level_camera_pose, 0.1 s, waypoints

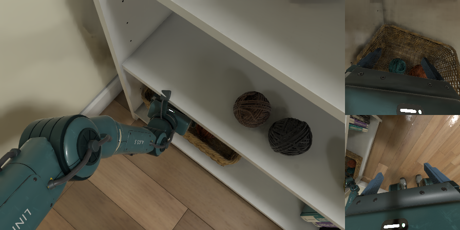R 248 381 -313, 0 100 0, 12 0 -99, 110. L 48 759 327, 42 51 75, 87 1 -49, 108. Camera 1020, 2 94 34, 100 -2 0
R562595172500600500512500401110 L512690332542551575587501451108

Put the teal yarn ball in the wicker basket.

L495681311539560570587501451110
